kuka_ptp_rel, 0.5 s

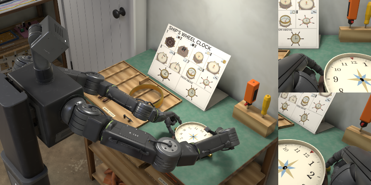R joints 61 66 -70 60 128 -59 -33, 550 -429 861, -14 45 -88, 95 31 0, 42, tips 10 2 105, 12 77 106, 5 37 61, -8 34 54, -18 33 49. L joints 61 -16 -87 71 11 -70 126, 500 -278 860, 20 -61 -77, -95 -31 0, 41, tips 11 -3 104, 12 -77 105, 6 -37 61, -9 -33 54, -18 -33 49. Torso joints 679. Base. Camera -446 -1074 2054, 52 58 -63, 74 -67 -1

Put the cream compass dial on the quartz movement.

R: PTP_REL {A1 -1.40, A2 -1.29, A3 0.42, A4 -1.83, A5 0.48, A6 0.46, A7 -1.67}
R: GRIP(40.1)
L: PTP_REL {A1 -1.32, A2 -0.23, A3 -0.57, A4 -1.56, A5 -1.30, A6 1.48, A7 0.44}
L: GRIP(40.0)
